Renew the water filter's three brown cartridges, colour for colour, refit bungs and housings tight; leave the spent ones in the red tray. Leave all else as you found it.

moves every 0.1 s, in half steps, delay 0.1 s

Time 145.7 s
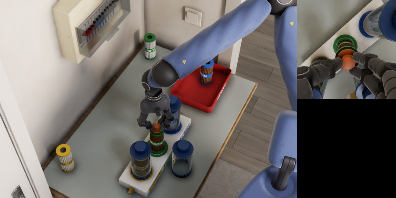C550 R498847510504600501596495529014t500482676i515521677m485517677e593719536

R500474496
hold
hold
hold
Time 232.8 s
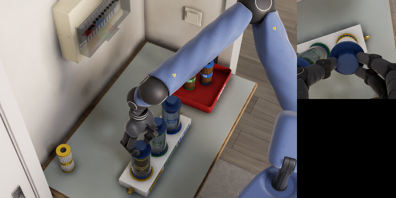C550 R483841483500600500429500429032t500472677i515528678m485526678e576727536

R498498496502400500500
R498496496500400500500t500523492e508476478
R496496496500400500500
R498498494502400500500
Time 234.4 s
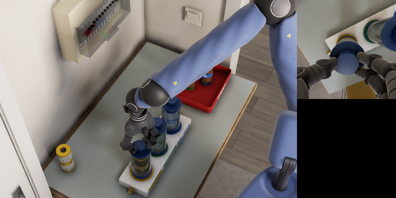C550 R483841482501600500580499560032t500473677i515528678m485526678e581705510

R502498498500396500500i500486495
R500498498500394500500e505480462
R500498498500394500500
R500498498500410500500
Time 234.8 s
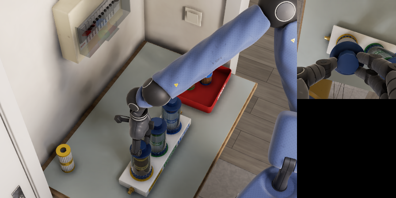C550 R483841482501600500516500599032t500473677i515528678m485526678e583700501

R498498498500450502500
R498498498500484502500t500520493i500484496m500483495
hold
hold
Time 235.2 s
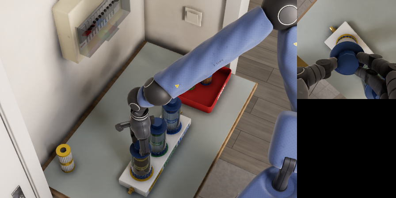C550 R484841482500600500475500597032t500473677i515528678m485526678e584698496

Rt500513496i500491497m500489497
R498498496500504500500t500502499i500498499m500498499e496510518
R498498496500506500500t500499500i500501500m500501500e497514530
R498498498500512500500t500497500i500502500m500502500e495516534
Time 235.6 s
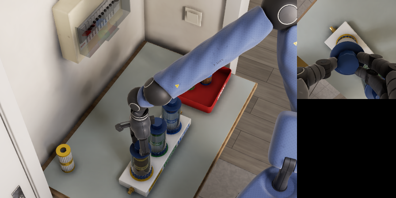C550 R484841482500600500476500597034t500472677i515529678m485528678e584699497

R498498496500546500500t500497500i500503500m500503500
R496498496500582500500t500494500i500506500m500507500
R498498496500600500500
R498498496500604502500i500502500m500504500e493524540
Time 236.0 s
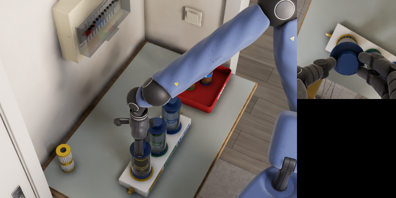C550 R483841482500600500516500599043t500467677i515533678m485532678e583702505

R498498496500606502500m500501500
R498498496500606500500
R498498496500606500500e489526536
R496500496500606500500
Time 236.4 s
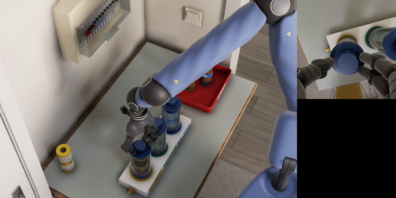C550 R483840482500600500580500560048t500464677i515534678m485535678e582707514

R498498498500604500500e491526534
R498498498500604500500
R498498500500606502500e491526534
R498500500500606500500
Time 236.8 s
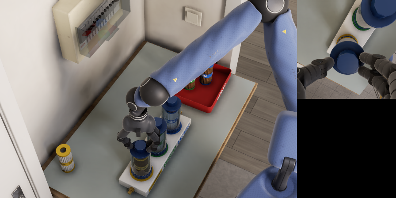C550 R482840482500600500599500488048t500464677i515534678m485535678e580713521

R500498498500604500500e491528530
R500500498500602500500
R500498498500600500500e493526528
R500498500500600500500
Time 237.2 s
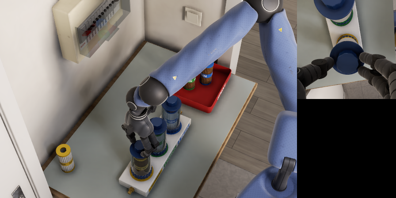C550 R482841483500600500564500424048t500464677i515534678m485535678e578718527

R500498498500600500500e491524526
R500500498500596500500
R500498498500590500500e496518518
R502500498500592500500e500510510
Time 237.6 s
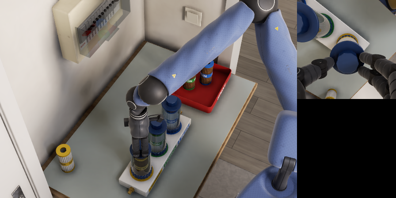C550 R482840483500600500499500400048t500464677i515534678m485535678e577723533

R502498496500596500500
R502498496500598502500e494520520
R502498498500600502500
R502498498500600500500e492526522
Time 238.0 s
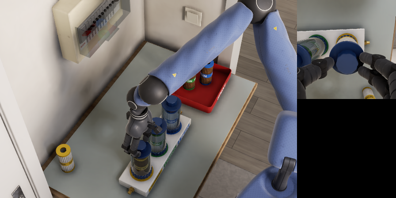C550 R483840484500600501435500424048t500464677i515534678m485535678e576726535

R502500494498600500500
R500500494500594500500e490524518
R500498496500560500500
hold
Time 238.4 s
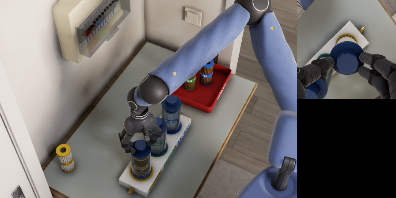C550 R483841483500600500402500482048t500464677i515534678m485535678e575732540

R500498496500504500500
hold
R500500498
hold
